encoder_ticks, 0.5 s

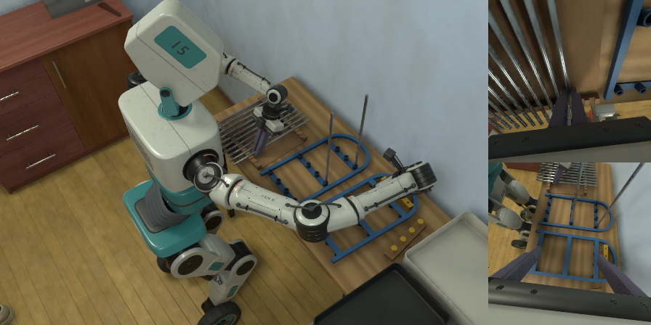R joints 112 68 -110 61 130 -97 -93, 477 -444 961, 2 54 -84, 100 -4 0, 128. L joints 78 18 -98 85 103 -87 68, 363 51 744, -41 -2 -91, 5 -100 0, 8. Torso joints 286. Base. Camera -246 -1008 2189, 29 56 -78, 84 -54 -8
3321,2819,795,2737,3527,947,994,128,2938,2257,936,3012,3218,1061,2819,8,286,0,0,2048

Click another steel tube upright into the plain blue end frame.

3323,2818,796,2736,3526,944,996,128,2986,2269,945,3066,3239,1064,2838,0,284,0,0,2048
